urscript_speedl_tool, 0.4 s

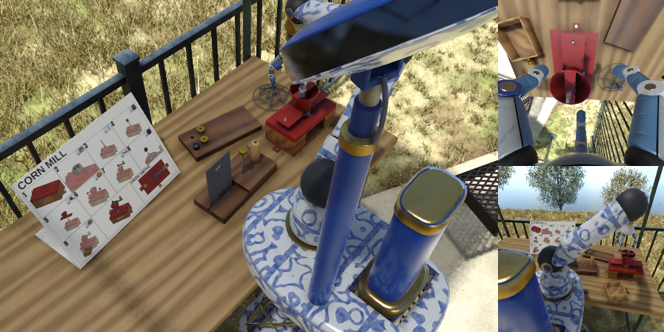R 138 1004 1167, 1 100 1, -36 0 93, 106, tips 0 -62 146, 53 31 147, -53 31 147. Base. Camera 1233, 0 77 64, 100 0 0

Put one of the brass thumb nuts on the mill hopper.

speedl(in_tool([0.234, 0.034, 0.028, 0.00, 0.00, 0.00]), a=5)
rq_move(67)
set_thumb([0.000, 0.000, 0.000])
set_index([0.000, 0.000, 0.000])
set_middle([0.000, 0.000, 0.000])
set_base([0.000, 0.000, 0.000])
